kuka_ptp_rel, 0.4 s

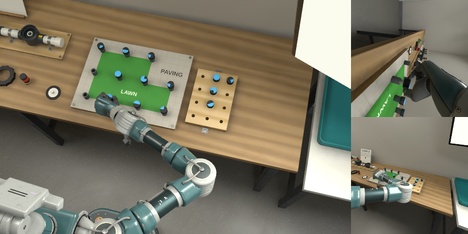R joints 68 41 -88 108 47 -24 -39, 570 47 75, 78 19 -59, -24 97 0, 12, tips 15 28 124, 15 65 125, 7 45 63, -10 43 56, -22 42 51. Torso joints 646. Base. Camera 85 -434 1489, 31 14 -94, 24 -97 -6

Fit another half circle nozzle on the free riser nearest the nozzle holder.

PTP_REL {A1 -1.51, A2 -0.41, A3 -0.04, A4 -1.05, A5 -1.34, A6 0.93, A7 -0.08}
GRIP(0.0)
